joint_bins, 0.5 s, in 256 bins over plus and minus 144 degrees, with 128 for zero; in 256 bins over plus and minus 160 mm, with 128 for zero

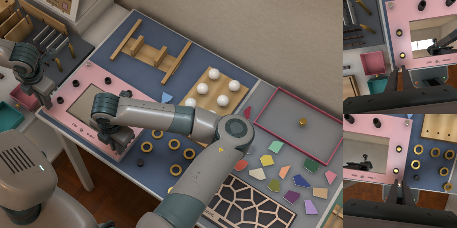R joints 80 9 -87 124 83 -97 118, 391 47 843, 1 0 -100, -7 -100 0, 14. L joints 110 68 -122 138 85 -76 64, 406 339 839, 0 1 -100, -7 -100 -1, 14. Torso joints 622. Base. Camera -43 -431 2226, 40 25 -88, 51 -86 -2

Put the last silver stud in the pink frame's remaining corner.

128 128 128 128 128 128 128 14 128 128 128 128 128 128 128 14 128 128 128 128
